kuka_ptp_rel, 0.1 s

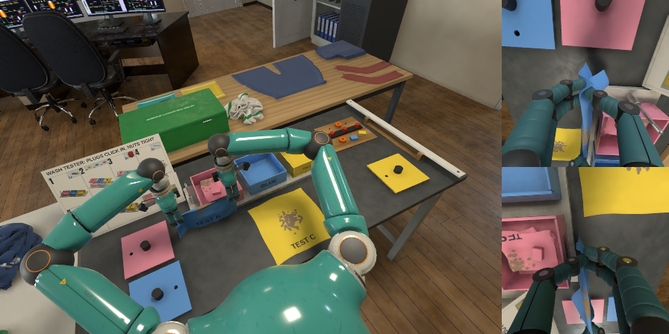R joints 132 52 -73 97 108 -98 -104, 487 -50 134, -1 1 -100, -100 0 1, 0, tips 0 -4 142, 12 5 144, -12 4 144. L joints 137 70 -84 106 -67 93 66, 483 151 136, -1 0 -100, 100 1 -1, 0, tips 0 6 142, 12 -7 145, -12 -5 144. Torso joints 337. Base. Camera -85 67 850, 66 -24 -71, -42 -90 -9

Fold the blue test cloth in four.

R: PTP_REL {A1 -0.57, A2 0.43, A3 0.04, A4 2.09, A5 -0.20, A6 0.70, A7 1.41}
L: PTP_REL {A1 -0.40, A2 0.52, A3 0.03, A4 2.04, A5 -0.24, A6 -0.78, A7 1.30}
L: GRIP(0.4)
